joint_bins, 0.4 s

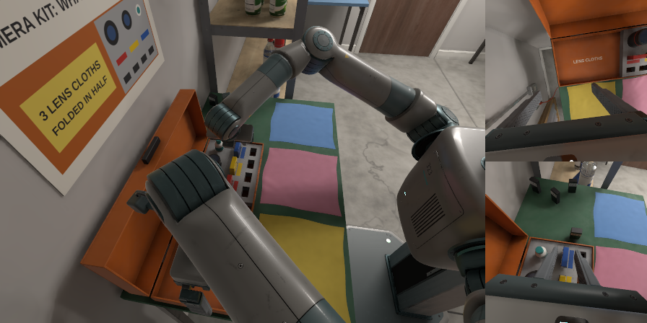R joints 118 11 -118 78 -77 105 -34, 667 -180 886, 0 -57 -82, -100 0 0, 42. L joints 130 37 -110 81 -60 101 -139, 622 284 1019, 0 0 -100, 0 -100 0, 128. Torso joints 462. Base. Camera 535 423 1503, 12 -64 -76, -99 -16 -2

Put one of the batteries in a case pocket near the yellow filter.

136 152 131 140 124 125 110 108 128 128 128 128 128 128 128 255 128 128 128 128
